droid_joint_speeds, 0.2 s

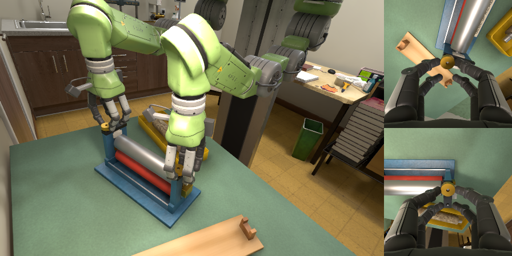R joints -7 55 37 15 123 144 -142, 668 -123 1018, -8 0 -100, 4 -100 0, 23, tips 18 -19 147, 18 20 147, -18 16 146, -18 -17 146. L joints -7 57 17 41 106 159 132, 679 144 1016, -2 7 -100, -96 -29 0, 25, tips 19 19 147, 18 -22 147, -18 -18 146, -18 18 146. Torso joints 688. Base. Camera 955 312 1336, -72 -43 -54, -57 81 11

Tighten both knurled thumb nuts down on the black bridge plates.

[-0.01, 0.01, -0.33, 0.59, -0.27, 0.46, 1.58, 0.95, 0.000, 0.058, -0.032, 0.000, -0.088, -0.050, 0.000, -0.081, -0.048, 0.000, 0.082, -0.048, 0.00, -0.05, 0.28, -0.25, 0.37, -0.45, -1.68, 0.95, 0.000, -0.118, -0.050, 0.000, 0.171, -0.085, 0.000, 0.142, -0.075, 0.000, -0.151, -0.080, -0.024, 0.000, 0.000, 0.00]
